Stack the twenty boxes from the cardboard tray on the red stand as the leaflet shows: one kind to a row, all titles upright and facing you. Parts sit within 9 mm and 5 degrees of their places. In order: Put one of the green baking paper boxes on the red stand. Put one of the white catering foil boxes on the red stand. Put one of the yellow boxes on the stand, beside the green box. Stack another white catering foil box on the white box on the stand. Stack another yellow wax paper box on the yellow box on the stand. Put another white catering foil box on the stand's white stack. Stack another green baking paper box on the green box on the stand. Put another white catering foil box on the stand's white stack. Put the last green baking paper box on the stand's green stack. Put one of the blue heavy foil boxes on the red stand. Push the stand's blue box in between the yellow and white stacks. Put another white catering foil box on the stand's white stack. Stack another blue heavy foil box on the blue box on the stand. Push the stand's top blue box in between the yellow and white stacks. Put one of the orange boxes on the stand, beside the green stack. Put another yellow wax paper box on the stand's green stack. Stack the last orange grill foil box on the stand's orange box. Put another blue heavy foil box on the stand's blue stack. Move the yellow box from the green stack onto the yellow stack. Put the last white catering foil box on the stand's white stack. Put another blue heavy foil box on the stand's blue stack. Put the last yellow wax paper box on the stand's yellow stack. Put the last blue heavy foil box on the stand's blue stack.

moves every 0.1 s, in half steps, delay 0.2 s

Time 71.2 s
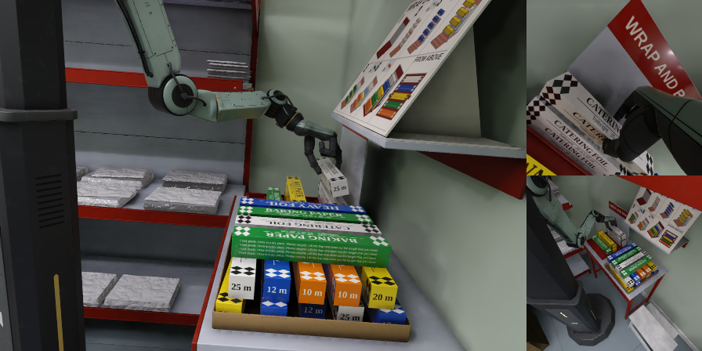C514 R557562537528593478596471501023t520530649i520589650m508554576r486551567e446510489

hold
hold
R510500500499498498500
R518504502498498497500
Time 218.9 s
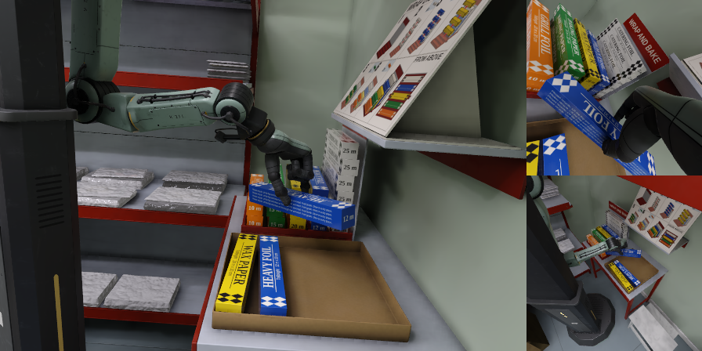C514 R521560466533594487567486573023t520528648i519588650m508554576r487552568e402516468

R463476593491442494500
R471478590489444495500
R478480587489444495500
R484482585488444497500
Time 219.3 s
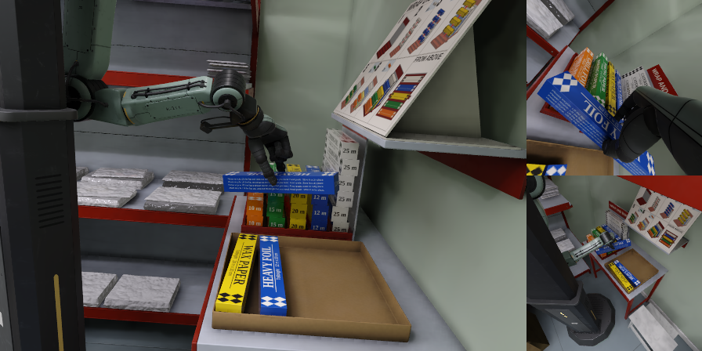C514 R513555484540591494535490593023t520528648i519588650m508554576r487552568e399515467

R495484582488444497500
R503486579486444498500
R512488575484444499500
R517490572483446500500
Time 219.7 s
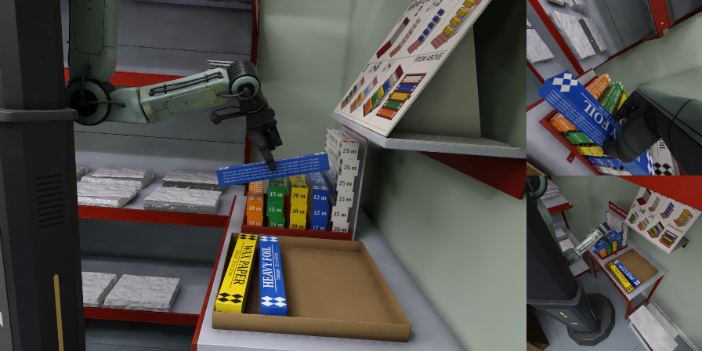C514 R510551504544590503489502599023t520528648i519588650m508554576r487552568e410517463

R523490567483446500500
R531490564483446500500
R537492559482446503500
R543494553482446503500
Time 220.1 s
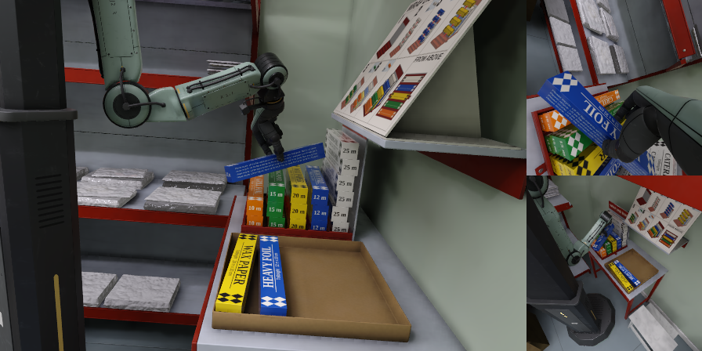C514 R515550519543590508450516585023t520529648i519588650m508554576r487552568e431516468

R549496548482446503500
R554496545482446503500
R557496538485448503500
R557498531487450502500
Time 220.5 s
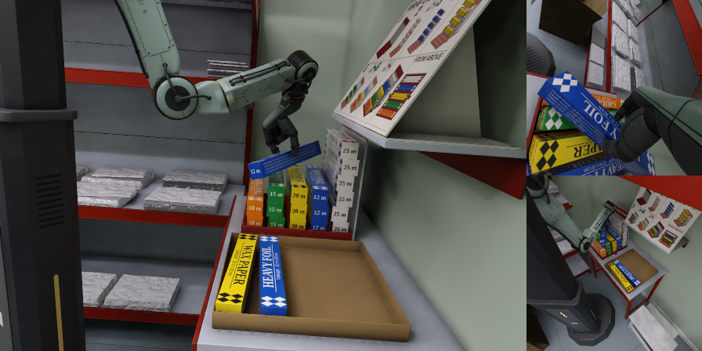C514 R524549529538592512423524559023t520529648i519588650m508554576r487552568e449512476

R556500524490452503500
R557500518491454501500
R550498511494460499500
R541498505496466498500
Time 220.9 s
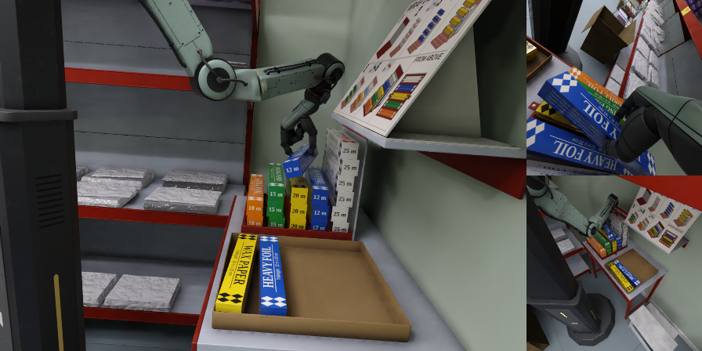C514 R538550536529594517405526519023t520529648i519588650m508554576r487552568e474496490

R523498501499478498500
R507498500
R499498498499498498500
hold
